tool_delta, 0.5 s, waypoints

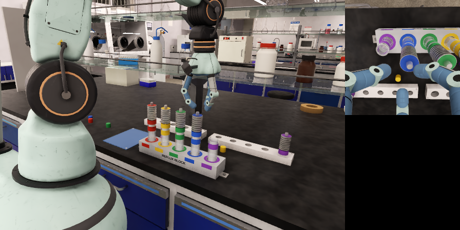R 93 182 662, 4 100 1, -42 1 91, 35, tips 0 -26 146, 22 13 145, -22 13 145. Base. Camera 1205, 1 31 95, 100 -2 0

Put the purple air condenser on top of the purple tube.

R327451526500502500507t500496501i503502501m496502501 B500500500
